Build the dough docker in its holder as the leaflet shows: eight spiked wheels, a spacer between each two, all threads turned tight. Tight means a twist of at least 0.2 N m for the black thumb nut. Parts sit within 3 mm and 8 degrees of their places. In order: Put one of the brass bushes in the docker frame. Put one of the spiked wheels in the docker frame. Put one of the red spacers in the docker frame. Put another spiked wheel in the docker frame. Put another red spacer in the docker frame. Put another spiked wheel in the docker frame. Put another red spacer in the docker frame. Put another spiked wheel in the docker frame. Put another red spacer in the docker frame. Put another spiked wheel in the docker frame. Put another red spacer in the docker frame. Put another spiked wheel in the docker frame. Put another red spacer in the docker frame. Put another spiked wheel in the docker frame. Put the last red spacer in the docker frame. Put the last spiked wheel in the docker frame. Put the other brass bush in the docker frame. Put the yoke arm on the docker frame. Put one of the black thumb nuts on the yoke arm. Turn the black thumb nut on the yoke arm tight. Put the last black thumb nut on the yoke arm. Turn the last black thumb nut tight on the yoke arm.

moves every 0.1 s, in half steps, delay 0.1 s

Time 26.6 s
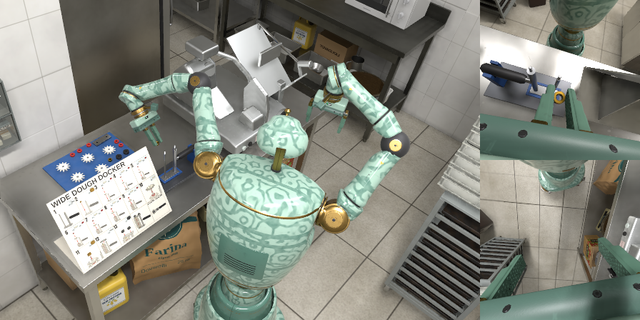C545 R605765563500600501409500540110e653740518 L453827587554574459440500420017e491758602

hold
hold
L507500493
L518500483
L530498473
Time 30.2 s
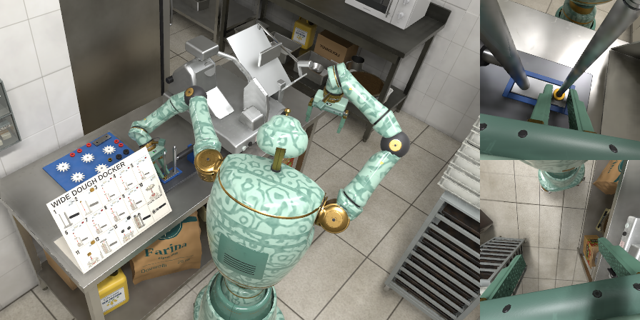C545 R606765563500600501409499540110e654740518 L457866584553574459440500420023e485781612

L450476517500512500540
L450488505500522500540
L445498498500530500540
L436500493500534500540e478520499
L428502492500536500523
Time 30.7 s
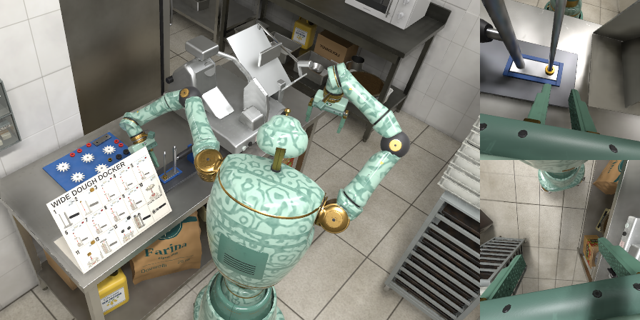C545 R606765563500600501409499540110e654740518 L442863585544574450425500434063e480784611

L426502493500538500500
L426502493500538500500
L426502493500538500500
L426502493500538502500
L426502493500538502500
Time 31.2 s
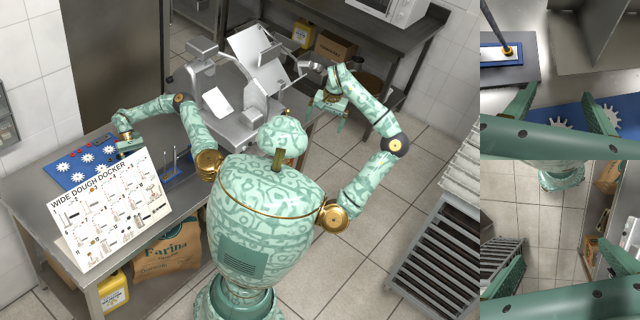C545 R605765563500600501409499540110e653740518 L425863583528574439409500459066e474792610

L424502495502538500500e479520493
L424502495500538500500e481520493
L424502493500538502500e479518493
L426504495500538502500
L426502495500540500500
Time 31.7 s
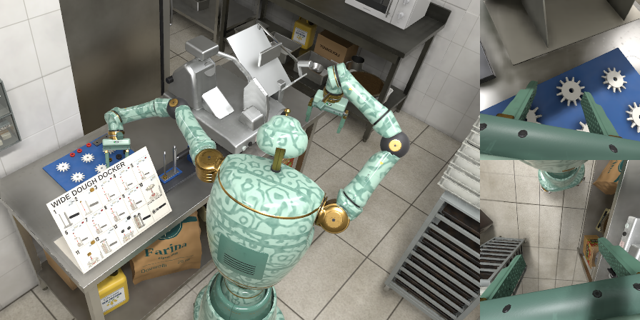C545 R605765563500600501409499540110e653740518 L404864581504574433400500494066e468797608

L424502495500540500500
L424502493500538502500
L424502495502538502500
L424502495502538500500
L424502495500540500500e478506485
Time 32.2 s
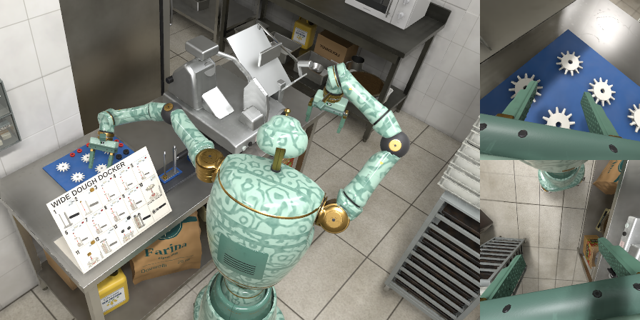C545 R605765563500600501409499540110e653740518 L384865580482575436404501528066e462801605

L426502495500538502500e478504485
L431502496500536502500e475502483
L445502498500528502500e482506487
L461502498502520502500
L480500499502512500500
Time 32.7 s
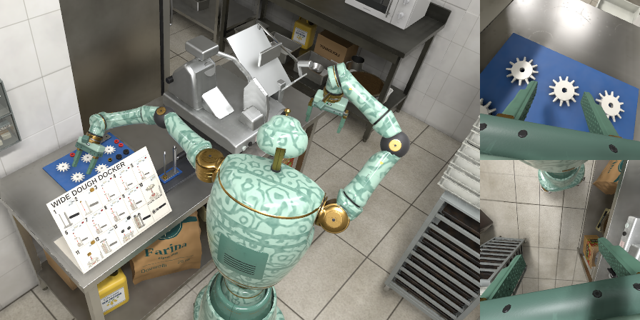C545 R605765563500600501409499540110e653740518 L370865578466574443414500552066e457803601

hold
hold
L500500500500500502500
hold
hold
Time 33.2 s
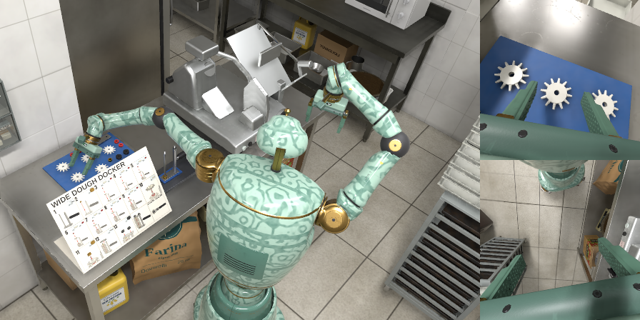C545 R605765563500600501409500540110e653740518 L368865578463575444416500555066e457803601

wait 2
L499506494
L497514490
L494526485
L492534485
L494530487
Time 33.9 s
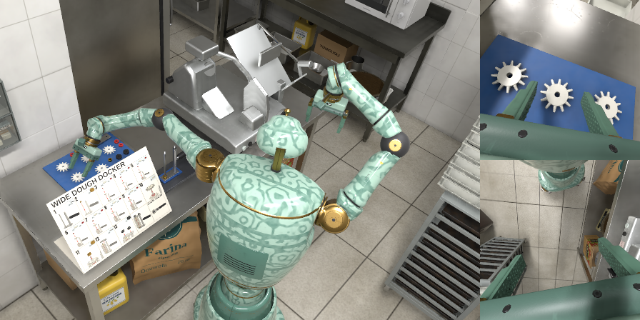C545 R605765563500600501409499540110e653740518 L367869576463574444416500555066e455806599

L497522494
L500512500500500500500
L500506500
hold
hold
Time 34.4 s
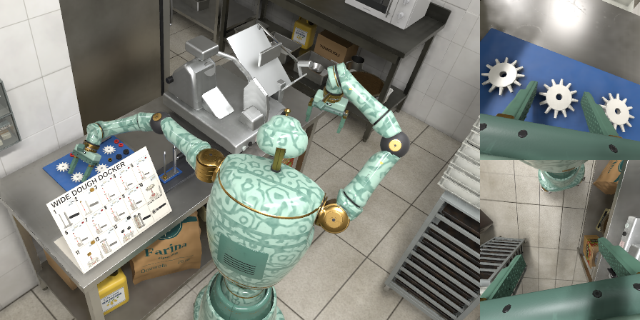C545 R605765563500600501409500540110e653740518 L367874575464574444416500554066e454808598

L500500498500500500487
hold
hold
hold
L500500500500500500496
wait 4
L500502500
hold
hold
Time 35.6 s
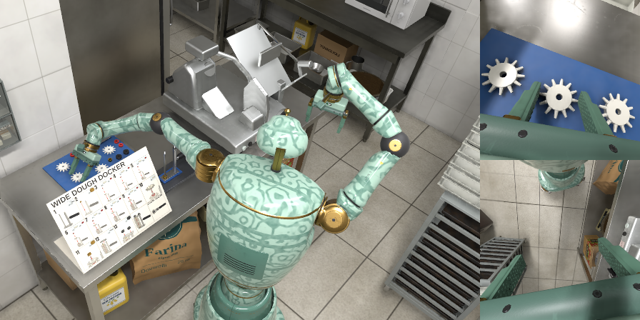C545 R606765563500600501409499540110e653740518 L367874575463574443416500554057e454808598

L500490500
L502476500
L512456500
L524444500500498500500
L530450500500488500500
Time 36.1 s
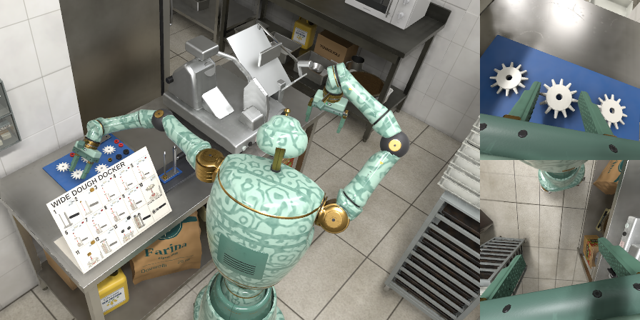C545 R605765563500600501409500540110e653740518 L370865576464575444416500554057e458803601

L534464497500476500500
L546468499500468500500e513478508
L561464499500466498500e524472513
L573458501500464498500e531470516
L579456500498462500500e531466516
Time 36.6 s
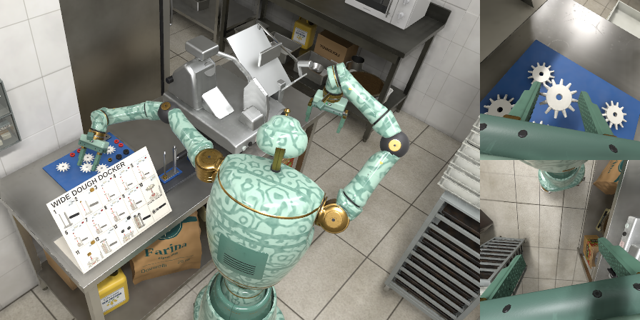C545 R605765563500600501409500540110e653740518 L382856576479575437405500531057e463796605

L579458500498462500500e532464513
L579458500500462498500e532468511
L579456500500462498500e532468509
L579456500500460498500e527466506
L579456502500460498500e529466504
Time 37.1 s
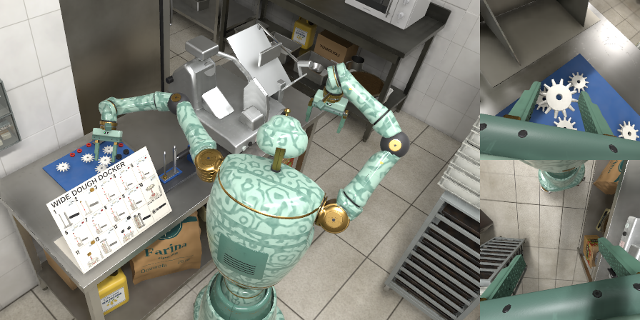C545 R605765563500600501409500540110e653740518 L402845577501575434400500498057e472787608

L579456502500462498500e531460502
L579456502498462498500
L579456500498460498500
L579458502500460498500
L577458503500462498500
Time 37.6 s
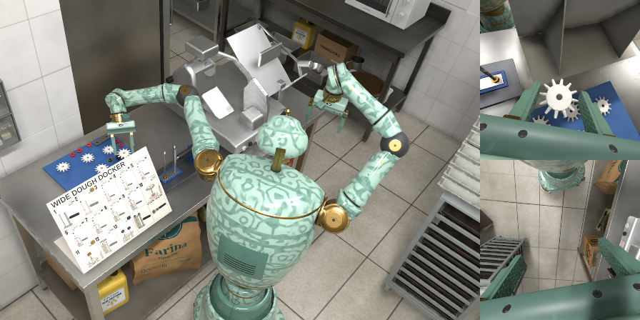C545 R605765563500600501409500540110e653740518 L425833579525575439407500462057e481777609

L569462502500464498500
L561470501500464498500
L553478502500464498500e508466487
L551484503498466498500e510470488
L563488503500472500500e531472493
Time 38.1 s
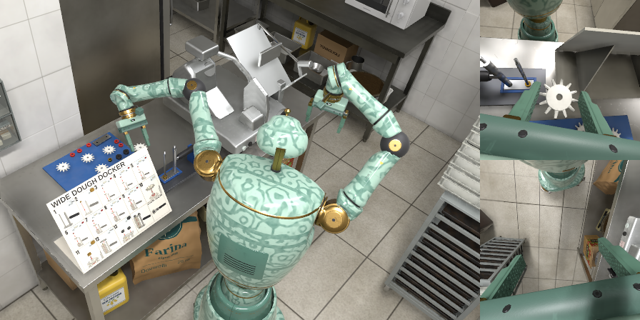C545 R605765563500600501409500540110e653740518 L440826580543574449423500436057e486768607

L579492502500476500500e550474497
L587498503500476500500e556478498
L583506504500474498500e550482497
L563510503500478498500e534488497
L539510502500486498500e520492497
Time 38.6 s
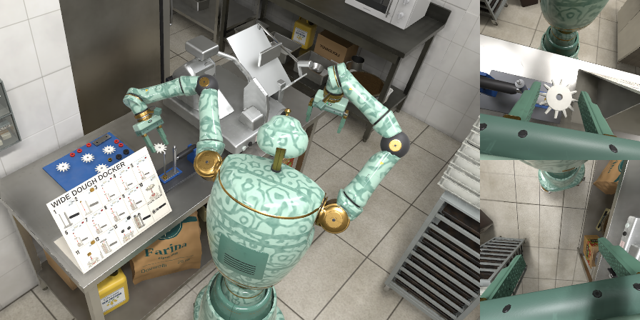C545 R606765563500600501409500540110e653740518 L459827581552574458437500422057e499763607

L518506501
hold
hold
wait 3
L499508496
L499516496
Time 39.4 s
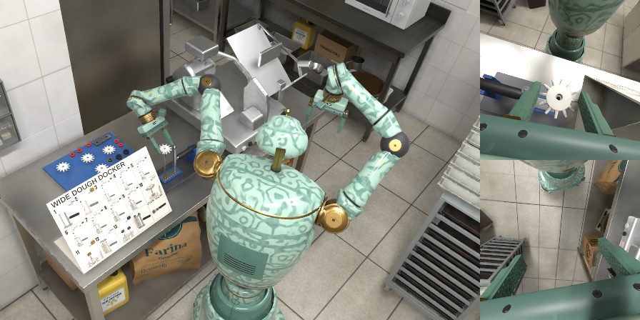C545 R605765563500600501409500540110e653740518 L460828581553574459438500421057e499763607

L499522496
L500526498
L500530500
L498534500
L500550498
